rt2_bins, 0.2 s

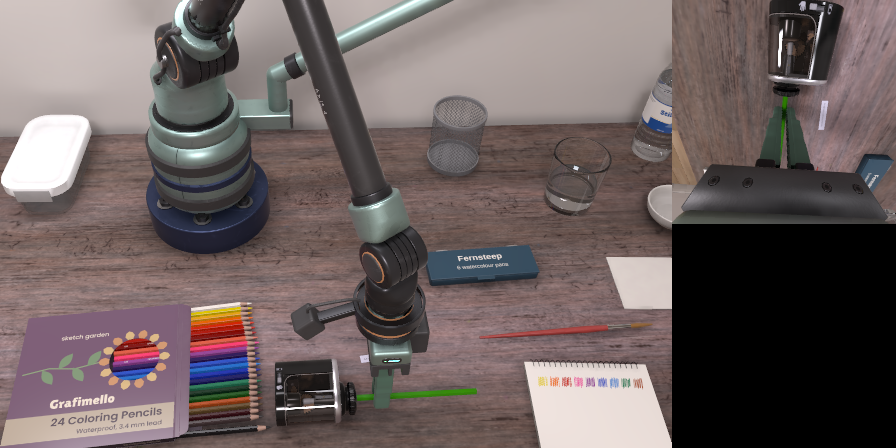R 333 221 33, 1 1 -100, -100 -2 -1, 6. Camera 728 145 726, -69 4 -72, 5 100 1

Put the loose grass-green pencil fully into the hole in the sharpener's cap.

0 128 125 128 128 128 128 255
